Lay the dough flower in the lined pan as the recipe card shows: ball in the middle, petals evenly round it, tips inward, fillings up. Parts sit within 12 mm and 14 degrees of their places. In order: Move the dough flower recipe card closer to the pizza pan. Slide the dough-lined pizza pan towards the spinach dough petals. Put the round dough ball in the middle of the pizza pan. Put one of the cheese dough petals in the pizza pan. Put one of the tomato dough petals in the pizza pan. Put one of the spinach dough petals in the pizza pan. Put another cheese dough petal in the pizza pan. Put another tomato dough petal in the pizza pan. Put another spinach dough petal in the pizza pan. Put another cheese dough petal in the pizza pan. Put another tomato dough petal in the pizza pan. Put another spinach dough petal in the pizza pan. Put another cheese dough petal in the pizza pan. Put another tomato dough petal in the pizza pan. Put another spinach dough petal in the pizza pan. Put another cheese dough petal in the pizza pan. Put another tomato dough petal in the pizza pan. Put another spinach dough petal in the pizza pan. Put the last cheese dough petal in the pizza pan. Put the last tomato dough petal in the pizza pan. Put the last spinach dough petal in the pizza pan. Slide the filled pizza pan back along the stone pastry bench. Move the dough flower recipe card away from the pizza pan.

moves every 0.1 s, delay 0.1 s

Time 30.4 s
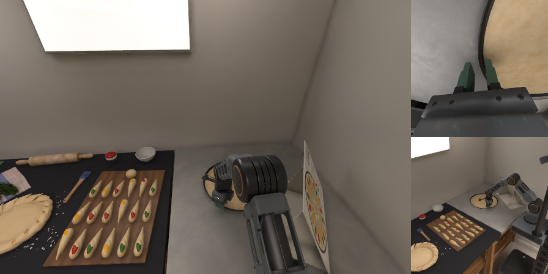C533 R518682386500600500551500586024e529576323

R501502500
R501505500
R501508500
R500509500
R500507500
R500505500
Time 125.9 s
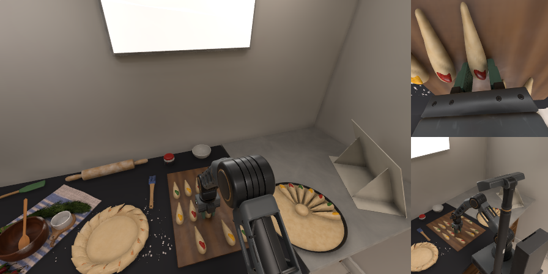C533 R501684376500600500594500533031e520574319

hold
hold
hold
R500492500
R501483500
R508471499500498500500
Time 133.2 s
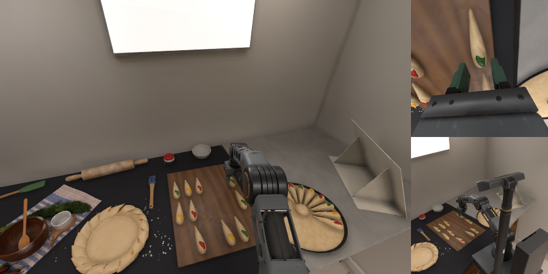C533 R534674419497599514597499523044e538593333

hold
R500505500499501500500
R501512500
R501519500
R500521500
R500517499
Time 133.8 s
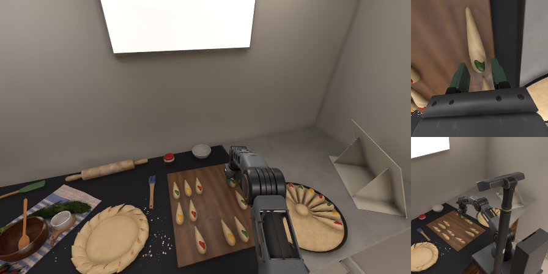C533 R534679419497599513597500523044e538596334

R500511500
hold
R500502500
hold
R500500500500500500482
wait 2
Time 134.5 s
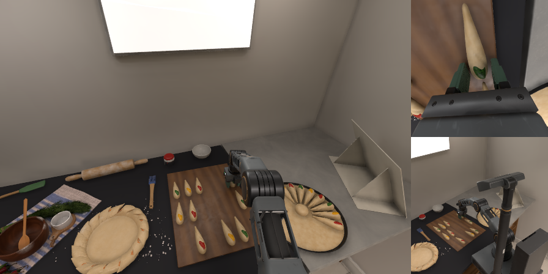C533 R534684419497599513597500523044e538599335

hold
hold
hold
hold
hold
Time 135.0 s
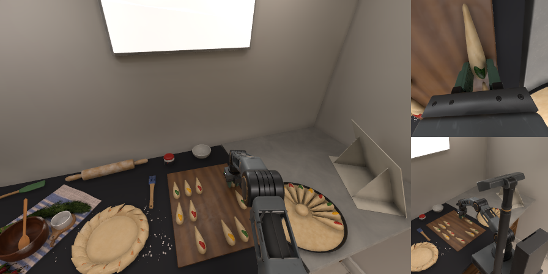C533 R534684419497599513597500523029e538599335

hold
R500493500
R501484499
R506472496500499500500
R513468491500498500500
R529477480500496500500
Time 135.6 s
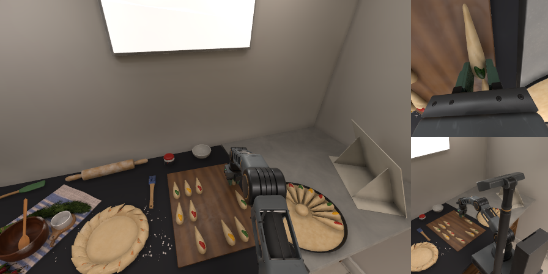C533 R535677418497599513597500523028e538594334

R542491469500495500500
R550499464500494501500
R551501464500493501500
R551502464499493500500
R550502464499494500500
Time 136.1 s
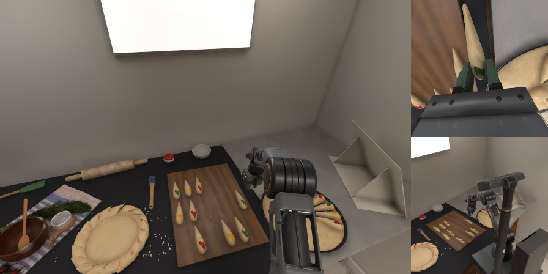C533 R556672404495599514595500532028e549579325

R550502464500494500500
R550501464500493500500
R550501464500493500500
R550501465500494500500
R550502465500494500500
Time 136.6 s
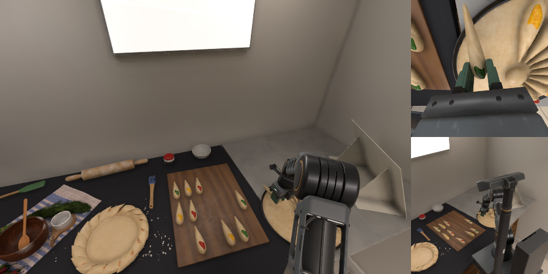C533 R583673385493599513590500544028e561572316

R550502465500493500500
R550502464500493499500
R550502464499493499500
R548501466499494500500
R546501468500494500500
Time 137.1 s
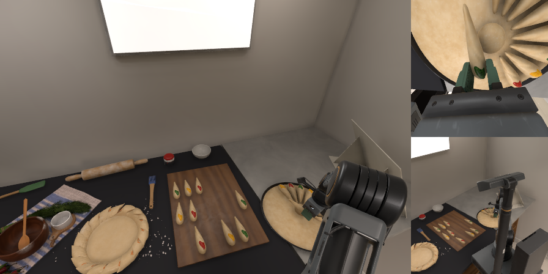C533 R610674366492599512584500554028e574571307

R538501473500495500500
R529501479500496500500
R519501487
R512500493500499499500
R504500497
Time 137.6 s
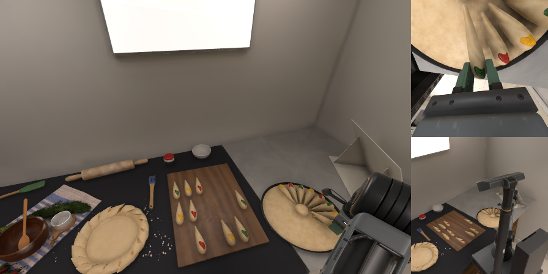C533 R628674353491599511579500561028e583573302

R501500499
hold
hold
hold
R499505500
R499511499
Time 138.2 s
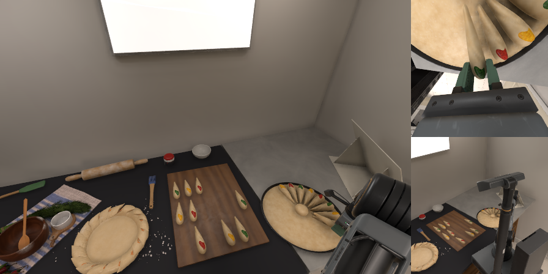C533 R629674352492599511579500561028e584573301

R499518499
R500521500
R500518500
R500512500500500500506
R500505500
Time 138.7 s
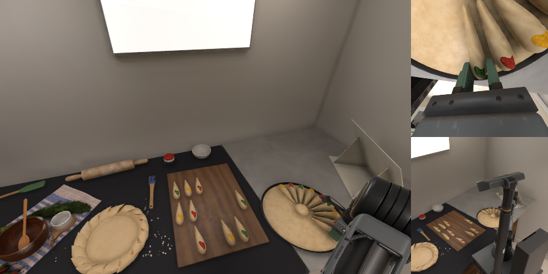C533 R629683352491599511579500561028e586577303

hold
hold
hold
hold
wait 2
R500493500
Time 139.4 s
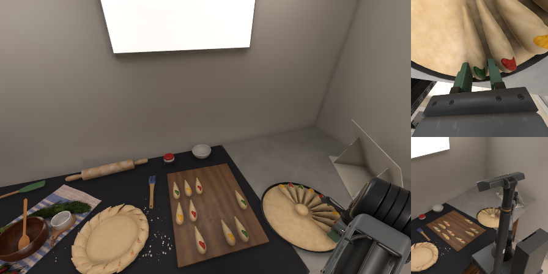C533 R629684352491599511579500561034e586578304

R499484500
R493472500
R483467499499501500510
R464476498498503499500
R447491497498504499500
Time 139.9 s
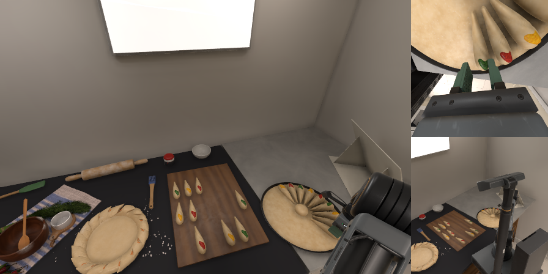C533 R626674352492599511580500561034e582571301

R438500497498505499500
R437502497498505499500
R437502497497505499500
R438501497497505499500
R438501497498505499500
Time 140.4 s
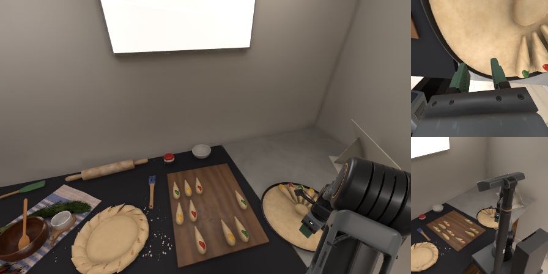C533 R595672351495600508584500554044e565560299

R437502496498505499500
R437502496498505499500
R437502497498505499500
R438502497498505499500
R438502497497505500500
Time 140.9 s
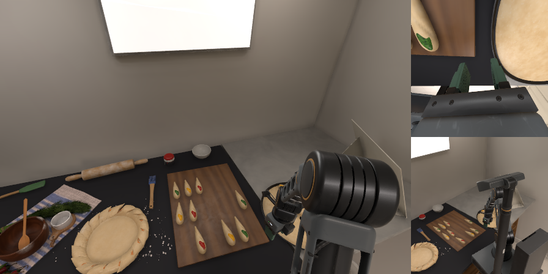C533 R562673349498600505589499545044e549555298

R439502498497505500500
R443501498498505500500
R451501498498504500500
R462501498498503500500
R475501500499502500500
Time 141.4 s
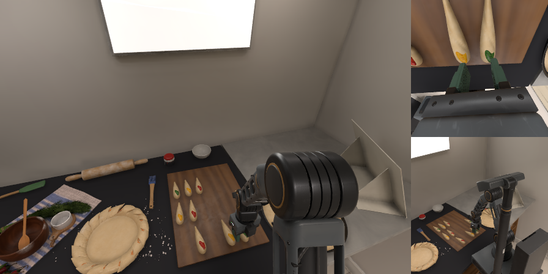C533 R532674347500600501593500537044e536554298

R486500501
R494500501
hold
hold
hold
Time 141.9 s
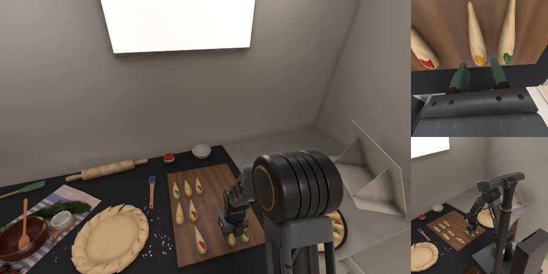C533 R524674347500600500593500536044e533555298

hold
R500505500500502500500
R500512500500503500500
R500519500500503500500
R500521500
R500518500
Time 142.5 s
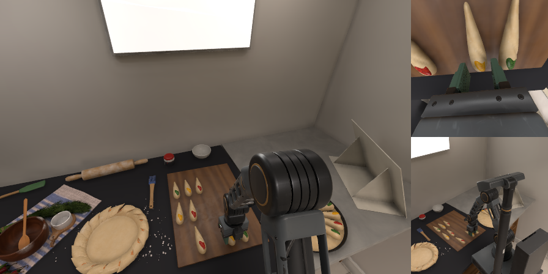C533 R524680347500600500595500532044e532557302

R500511500
R500505500
hold
hold
R500500500500500500482
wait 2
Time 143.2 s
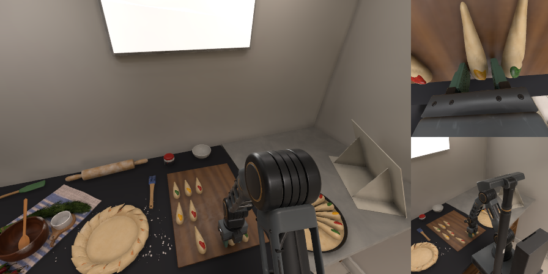C533 R524684347500600500595500532044e531560306

hold
hold
hold
hold
hold
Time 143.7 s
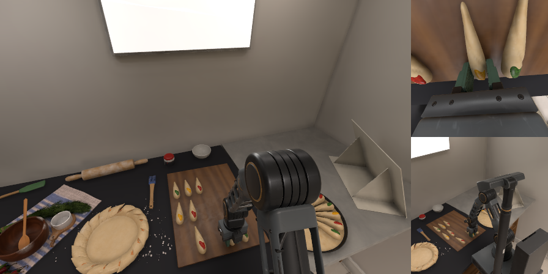C533 R524684347500600500595500532028e531560306

R500493500
R502484500
R508472500
R518467500
R537477500
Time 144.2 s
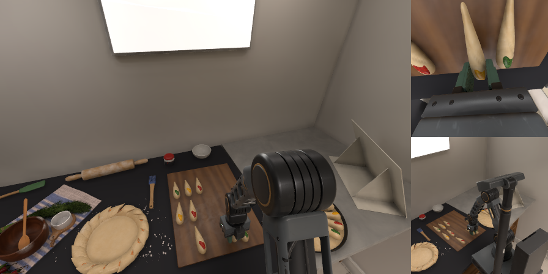C533 R527676347500600500595500532027e533557301

R555492499
R563501500
R564503500500501500500
R564503499
R565503499
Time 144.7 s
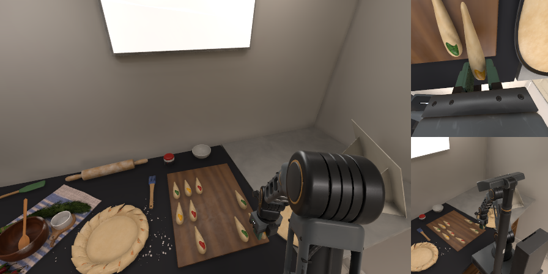C533 R556672347499600500595501531027e545554297

R565503500
R565503500
R565503500500501500500
R565504500
R564504500
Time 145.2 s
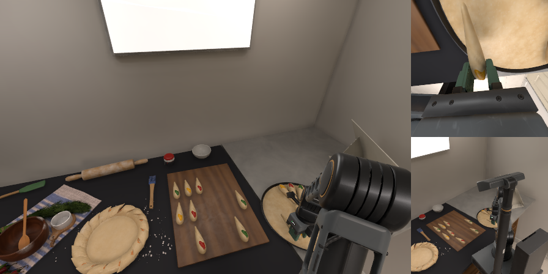C533 R590674347499600500595501531027e560558299

R561503500
R552502500
R540502501
R526502501
R515502500
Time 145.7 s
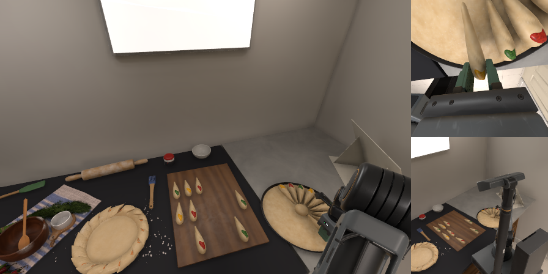C533 R616675347499600500595501531027e575566301

R507501500
hold
hold
hold
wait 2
R499505500
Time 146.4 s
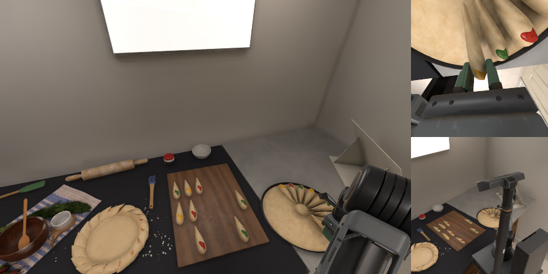C533 R619675347500600500595500531027e577568301

R498510500
R498517500500500499500
R499520500
R500517500
R500511500500501500507
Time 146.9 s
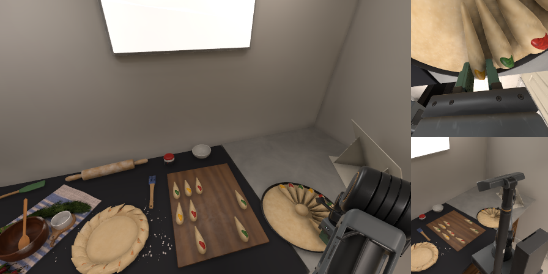C533 R618683347500600500595500531027e578570303

R500505500
R500502500500500500500
hold
hold
hold
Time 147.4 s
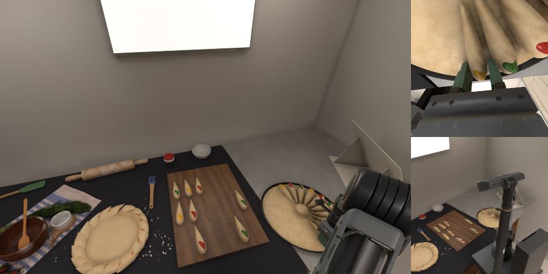C533 R618685347500600500595500530034e579572304

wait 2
R500493500
R499484501
R495472502
R488466506500500500510
R471475514500501500500
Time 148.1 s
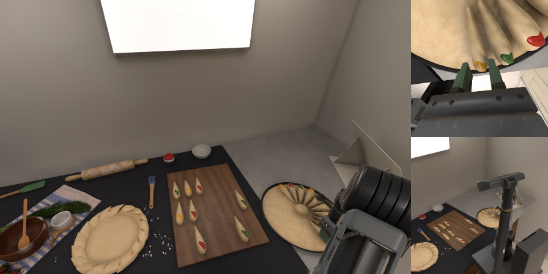C533 R617676347501600500595500530034e577569302

R454489523
R445498527500501500500
R444500527500502501500
R445501526500502501500
R445502527
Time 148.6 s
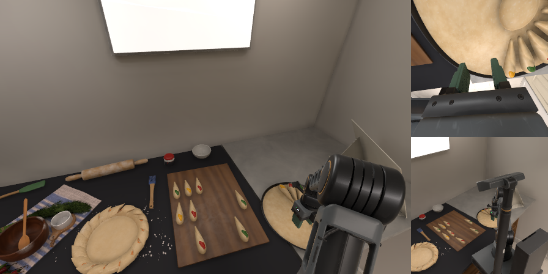C533 R592672359500600500596500528044e564563304

R445502527500501500500
R445502527500502500500
R444502527
R444501528500502501500
R444501528
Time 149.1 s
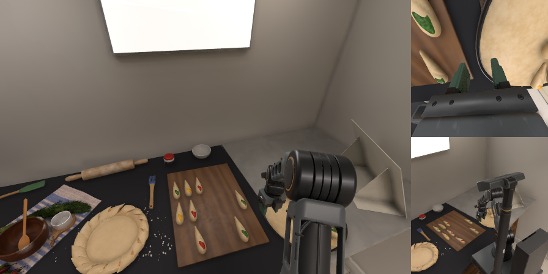C533 R563672373501600500597499525044e551565311

R445501528501502500500
R444502527
R445502527500502501500
R445502528
R445501528500501501500
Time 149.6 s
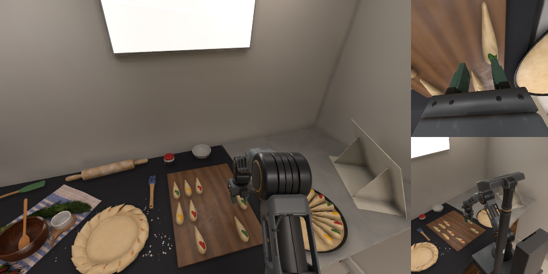C533 R534673388500600500598500522044e538571319

R444501528501502500500
R445501527
R446502527
R450502525500501501500
R457501522
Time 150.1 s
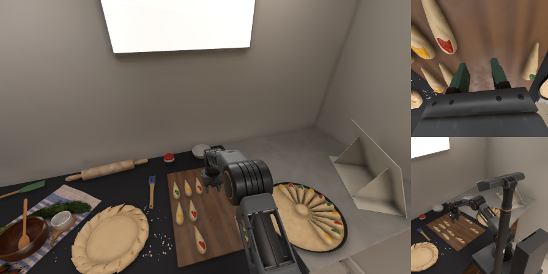C533 R505673401500600500598500520044e524584327

R467501517500501500500
R479501511501501500500
R489500506
R495500503
hold
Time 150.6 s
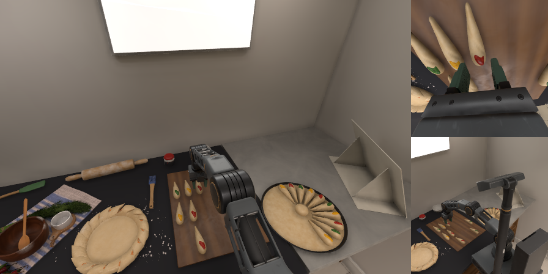C533 R492674408500600500598500518044e517596331

hold
hold
hold
R500505500
R500512499499501500500
R500519499
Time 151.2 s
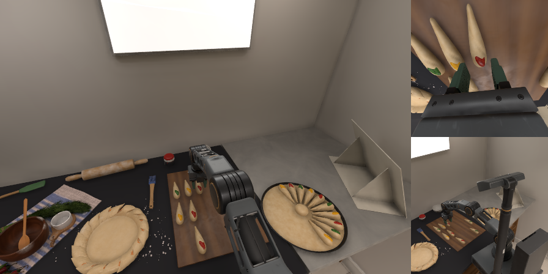C533 R491675408500600501598500518044e517597331

R500522500
R500519500
R500513500
hold
hold
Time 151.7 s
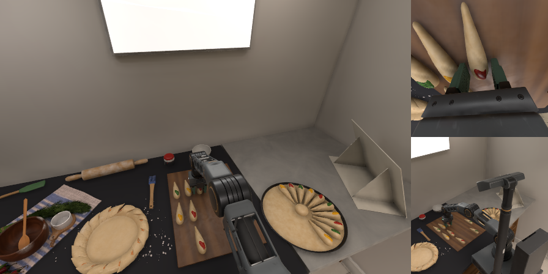C533 R491684408500600500599500517044e516603333

hold
R500500500500500500482
hold
hold
hold
hold
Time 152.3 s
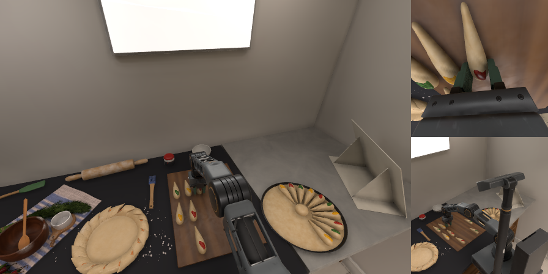C533 R491684408500600500599500517032e516603333

hold
hold
hold
R500492500
R501483499
R506472496
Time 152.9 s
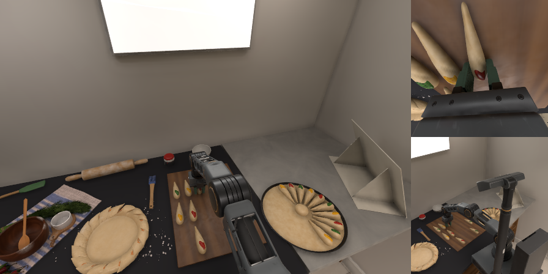C533 R491683408500600500599500517028e516602333

R515468492500501500500
R532476484500502500500
R547490475500503500500
R555499470500503500500
R555501469500503500500
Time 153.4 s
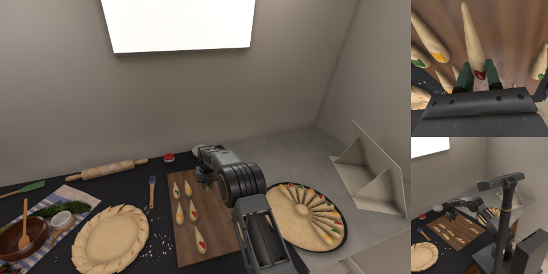C533 R504672401500600500599500515028e523585327

R555502469499503500500
R555502469499503500500
R555501470
R555501470500503499500
R555502470500503499500
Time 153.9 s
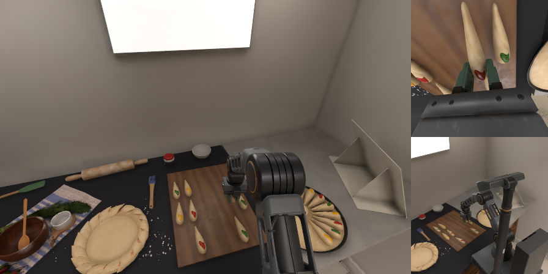C533 R533673385499600500599501510028e537570319

R556502470500503500500
R556501470500503500500
R555501470500503499500
R555502470499503499500
R555502470499503500500
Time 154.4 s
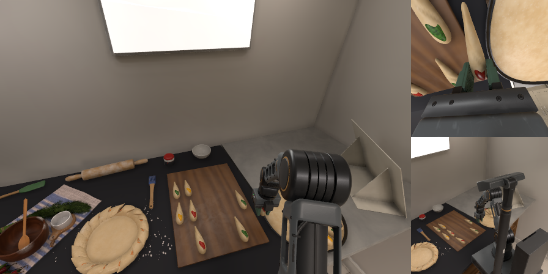C533 R562673370500600501600500504028e550564310

R555502470500503500500
R555502470500503499500
R554502472500503499500
R551502473
R543501478500502500500
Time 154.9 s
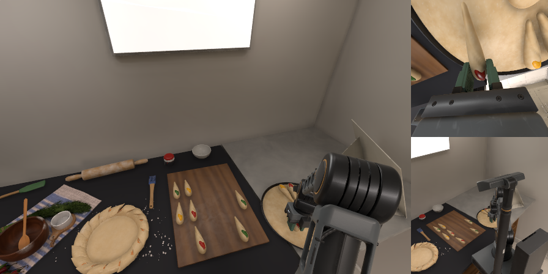C533 R591674354500600500600500499028e563562303

R534501482
R523501489499501499500
R513500494499501499500
R505500498
hold
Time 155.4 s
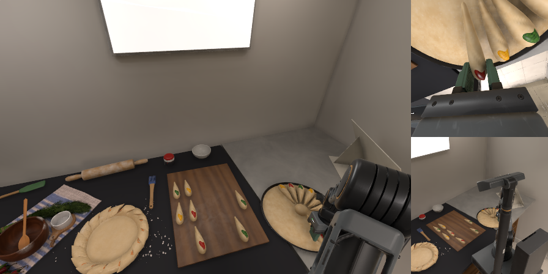C533 R606675345500600500600500497028e570563300

hold
hold
hold
R500505500
R500511499501500500500
R500517499
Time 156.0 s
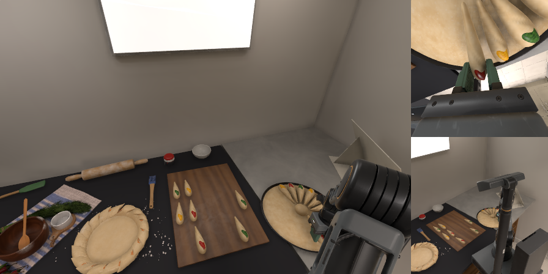C533 R607676345500600500600500496028e571564300

R500520500
R500518500
R500512500500500500506
hold
R500501500
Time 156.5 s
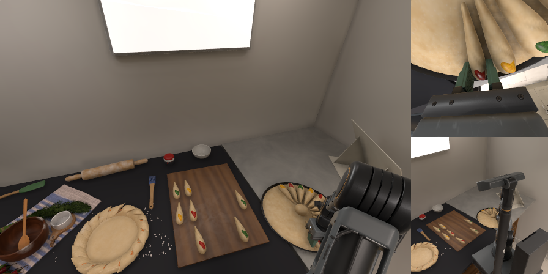C533 R607685345500600500600500496029e574568304

hold
hold
hold
R500493500
R500484501
R496472503
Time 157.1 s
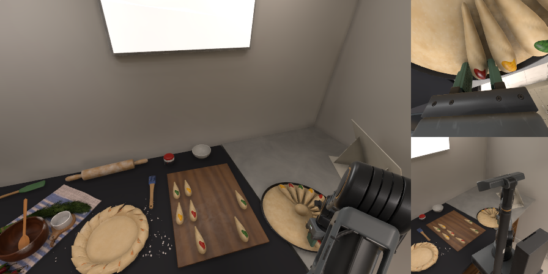C533 R607683345500600500600500496034e574567303

R489466507500499500510
R472475518500497500500
R457490528500494500500
R449500534499493500500
R448502534500493500500
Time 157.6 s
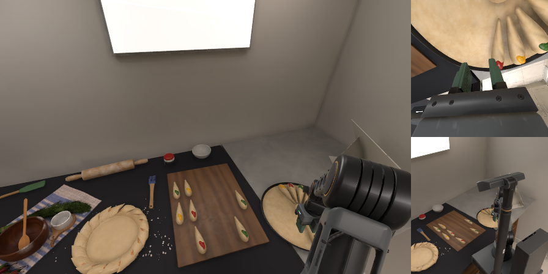C533 R593672354500600500600500502041e564561301

R447503534500494501500
R447503534500494501500
R448503535500493500500
R448503534500493500500
R449503533500494501500
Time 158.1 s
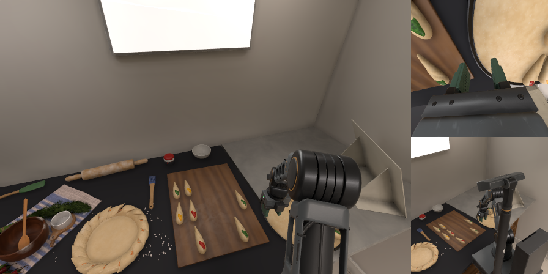C533 R566673372501600500599499514044e552564311

R452503531500494501500
R460503527501495501500
R469502521501496500500
R480501513500497500500
R488501507
